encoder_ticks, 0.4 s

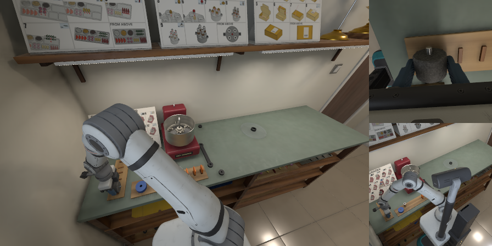R joints -49 39 105 0 36 -38, 404 401 42, -1 0 -100, 100 -6 -1, 56. Torso joints 548. Base. Camera 6 127 731, 75 -21 -63, -27 -96 0
1487,2496,3242,2051,2458,1620,56,548,0,0,2048

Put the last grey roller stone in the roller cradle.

1488,2483,3242,2051,2471,1620,44,548,0,0,2048
